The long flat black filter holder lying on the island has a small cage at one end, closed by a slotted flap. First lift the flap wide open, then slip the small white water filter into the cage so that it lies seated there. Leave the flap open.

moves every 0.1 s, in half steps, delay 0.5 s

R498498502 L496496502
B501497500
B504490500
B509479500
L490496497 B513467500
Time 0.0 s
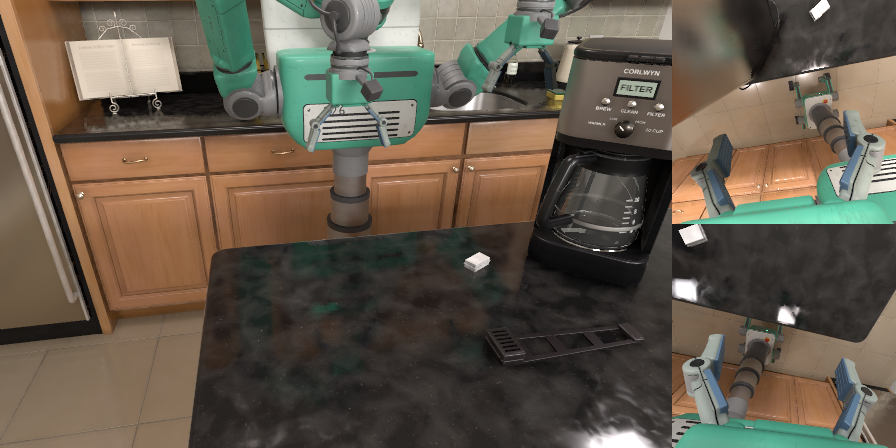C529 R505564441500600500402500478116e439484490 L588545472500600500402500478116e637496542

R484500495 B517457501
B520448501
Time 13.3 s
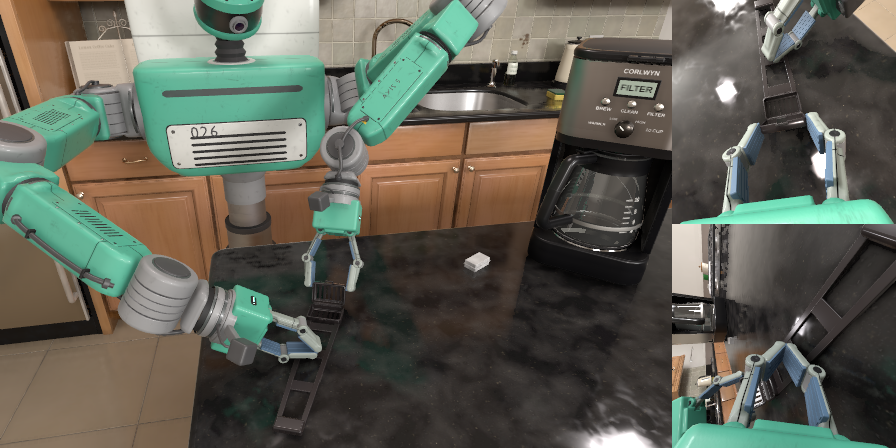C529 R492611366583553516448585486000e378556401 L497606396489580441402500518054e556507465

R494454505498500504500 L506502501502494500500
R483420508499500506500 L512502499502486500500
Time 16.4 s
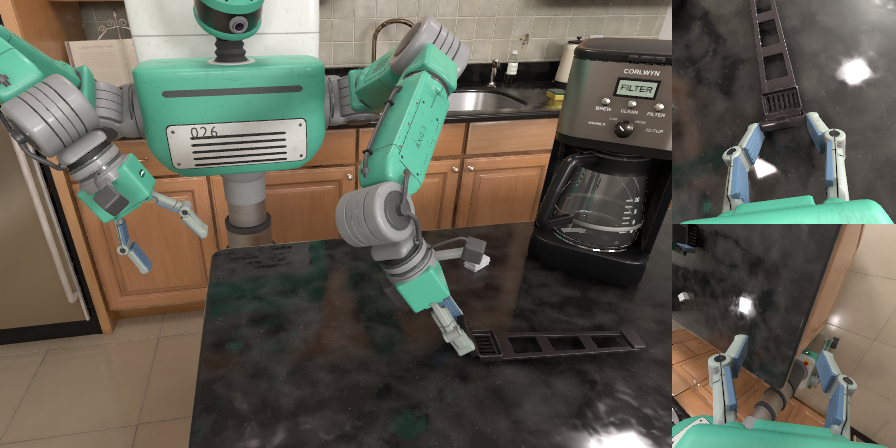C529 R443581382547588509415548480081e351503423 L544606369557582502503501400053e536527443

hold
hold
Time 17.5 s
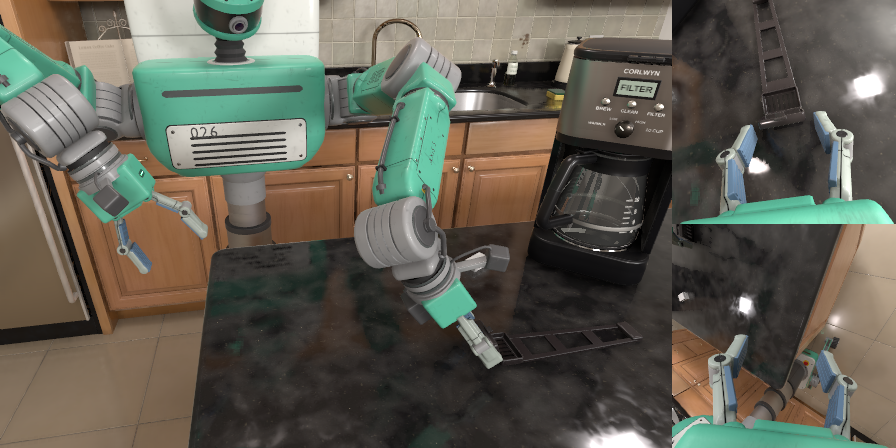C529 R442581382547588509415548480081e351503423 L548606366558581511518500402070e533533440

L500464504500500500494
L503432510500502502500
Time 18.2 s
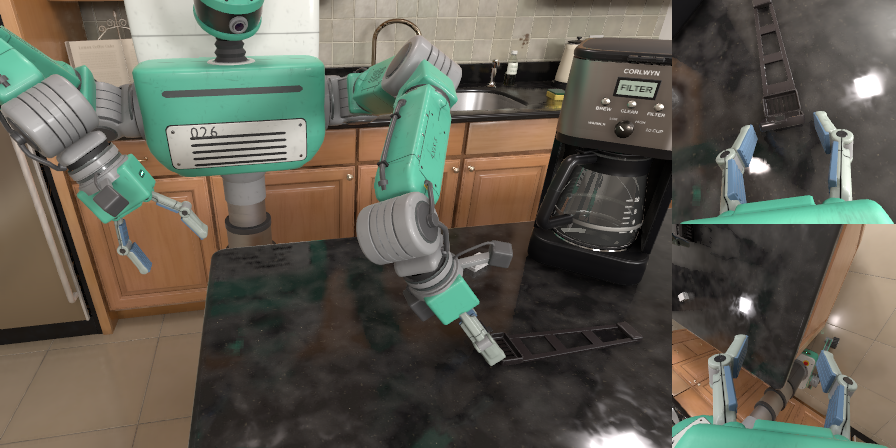C529 R443581382547588509415548480081e351503423 L549605366558581511518500402070e534532440

L539508625518562543500e637500616
L537512623514562543500e629522621
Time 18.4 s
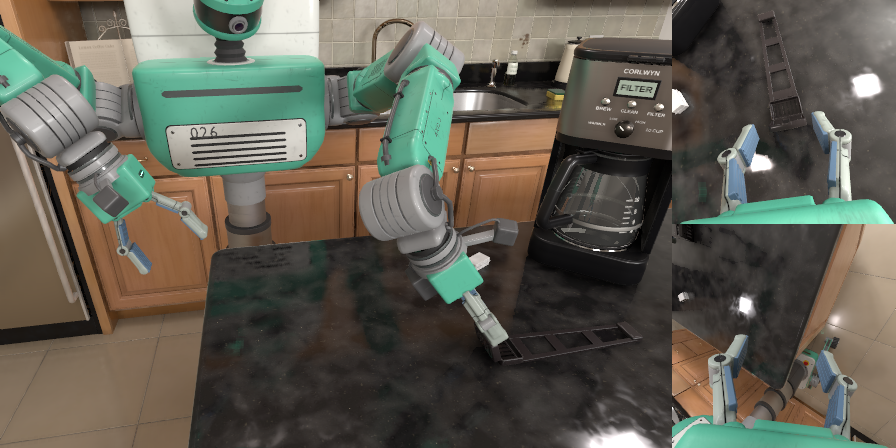C529 R442581382547588509415548480081e351503423 L549595368557582510515502401064e536526443

L537512625510564541500e622540630
L535518621507562537500e608558629
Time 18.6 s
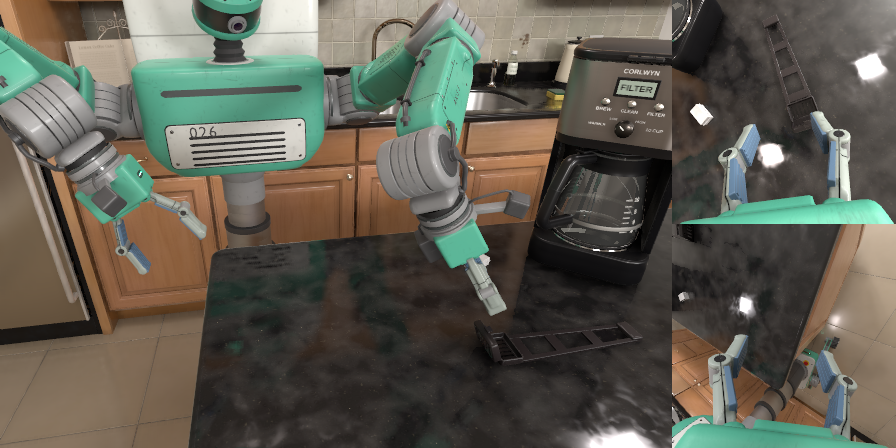C529 R442581382547588509415548480081e351503423 L552590377549587508500509400064e547517452

L529538600503552532500
L521556572502538524500
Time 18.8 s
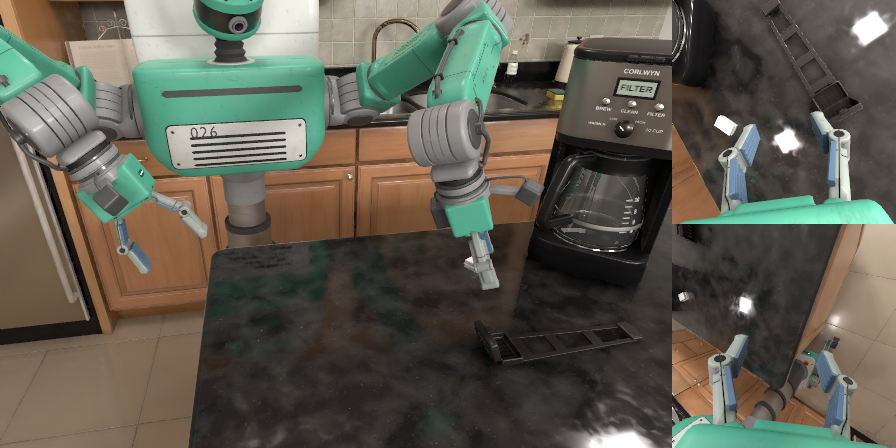C529 R442581382547588509415548480081e351503423 L556590390537593506478515404064e562513464

L510556539501522512500
L501540516502508504500
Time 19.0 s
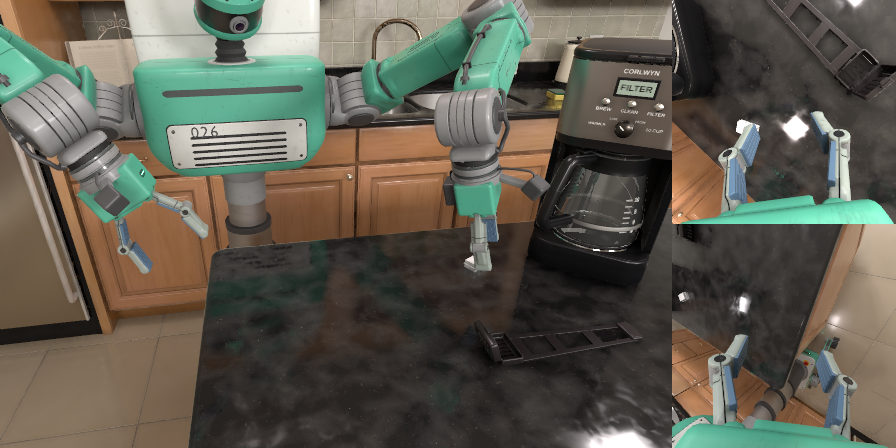C529 R443581382547588509415548480081e351503423 L559591399527596504461515409064e575515478

L496518502
hold
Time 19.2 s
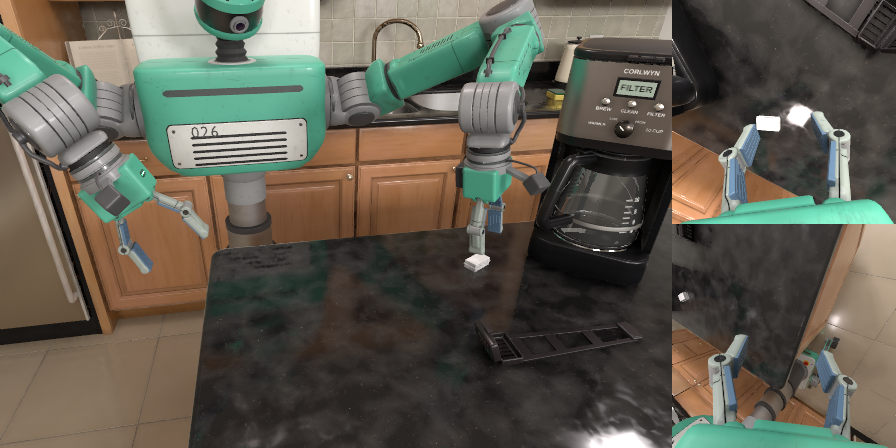C529 R443581382547588509415548480081e351503423 L563593414511599501435508424064e586520492

hold
hold
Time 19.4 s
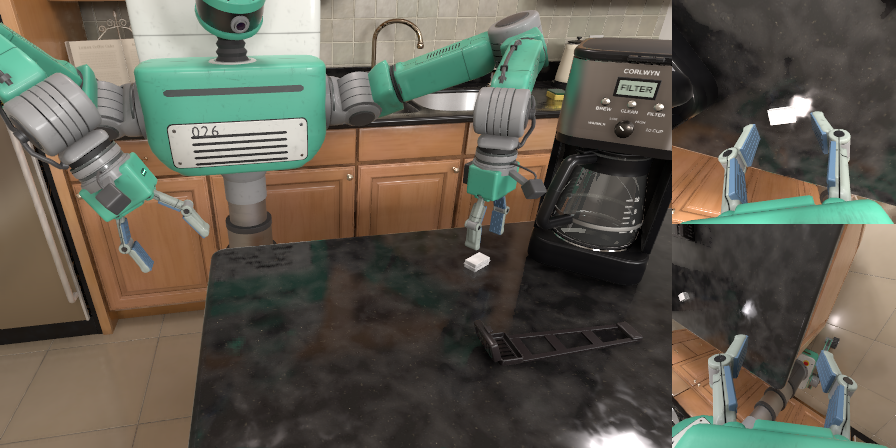C529 R443581383547588509415548480081e351503423 L565597421504600499426502433064e593527501

hold
hold
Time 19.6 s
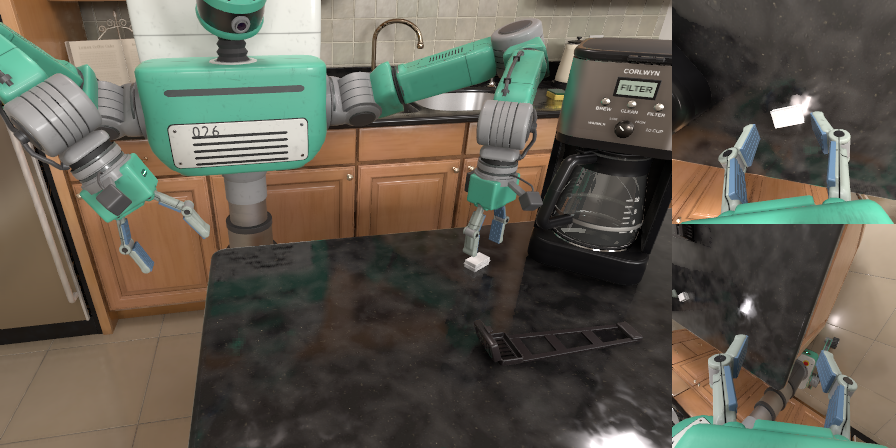C529 R443581383547588509414548480081e351504423 L566603424500600499422500437064e594529502

hold
L496496500
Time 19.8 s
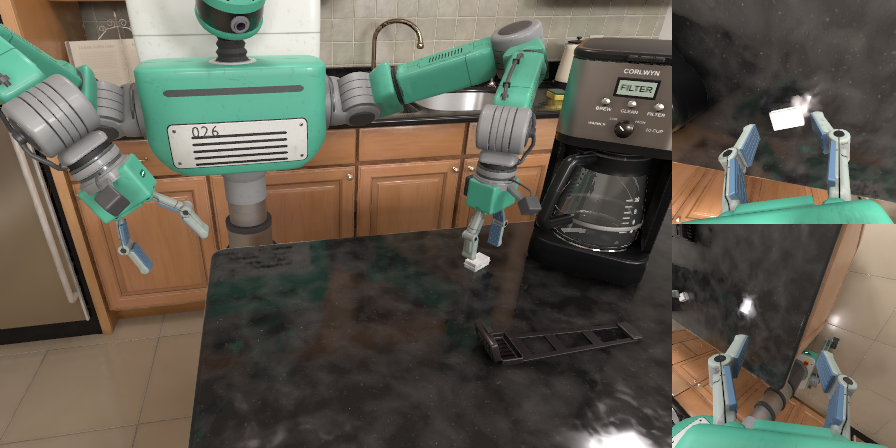C529 R443581382547588509415548480081e351504423 L566605424500600500422500437064e594529502

hold
hold
hold
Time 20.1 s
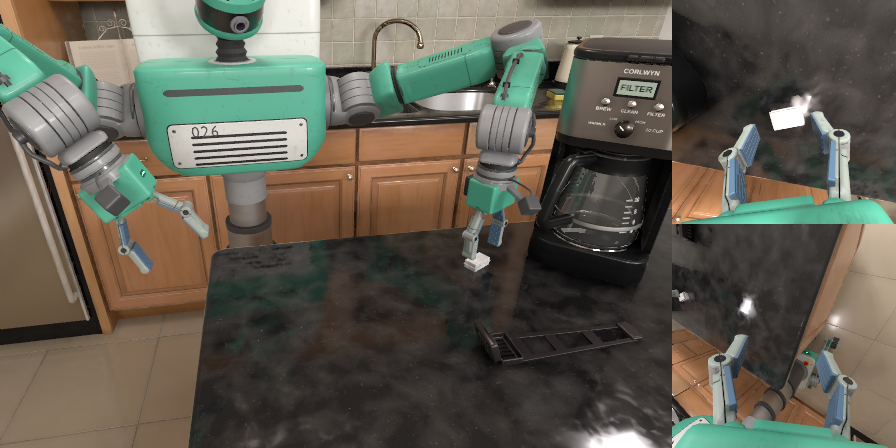C529 R443581382547588509415548480081e351504423 L566605424500600500422500437064e594529502

L494512503
L490526503
L492534503
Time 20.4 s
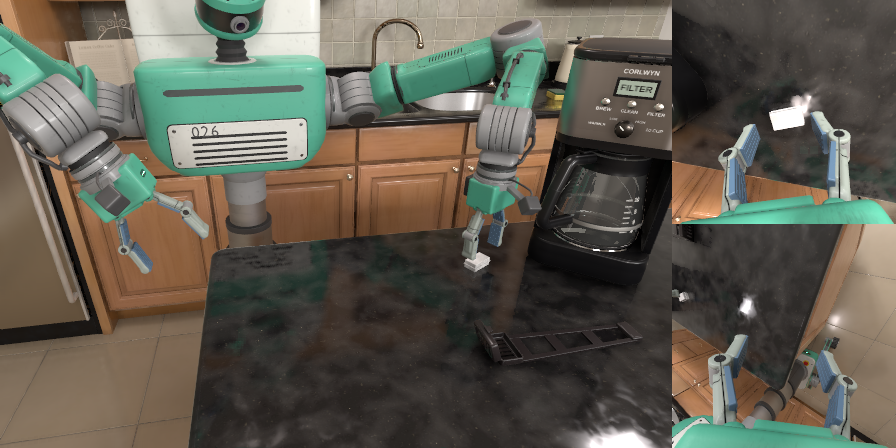C529 R443581382547588509415548480081e351503423 L566605424500600500422500437064e594529501

L496530500e503516490
L498518502e503514494
L498504502
